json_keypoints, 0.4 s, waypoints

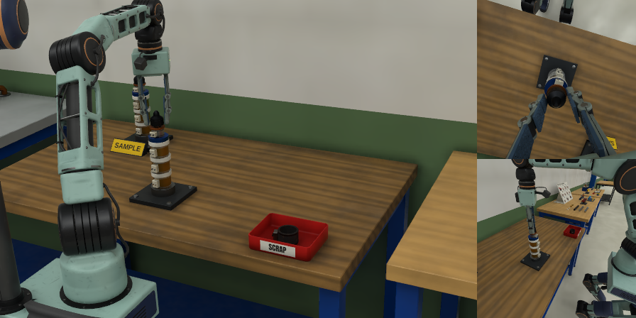R 548 162 242, 0 0 -100, -49 87 0, 42. Base. Camera -904 -822 818, 82 42 -38, 44 -90 -4
{"arm": {"points": [548.2, 162.0, 362.0, 563.1, 135.0, 242.0, 533.0, 188.9, 242.0]}, "base": [0.0, 0.0, 0.000]}

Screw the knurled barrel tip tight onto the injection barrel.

{"arm": {"points": [547.6, 161.2, 361.8, 578.6, 153.2, 241.8, 516.6, 168.9, 241.8]}, "base": [0.0, 0.1, 0.000]}
